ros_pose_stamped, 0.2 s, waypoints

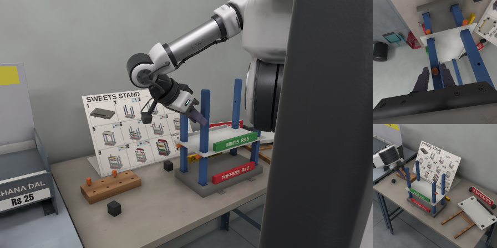R 618 -155 245, -1 -75 -66, 100 0 -1, 30. Base. Camera 69 283 457, 77 -56 -31, -58 -81 1
pose: {position: {x: 0.6183, y: -0.1546, z: 0.2448}, orientation: {x: 0.643, y: 0.644, z: -0.295, w: 0.290}}
gripper: {position: 0.0296}
base: {forward: 0.0000, left: 0.0000, turn_left: 0.000}

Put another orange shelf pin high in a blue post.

pose: {position: {x: 0.6189, y: -0.1426, z: 0.2548}, orientation: {x: 0.643, y: 0.644, z: -0.295, w: 0.290}}
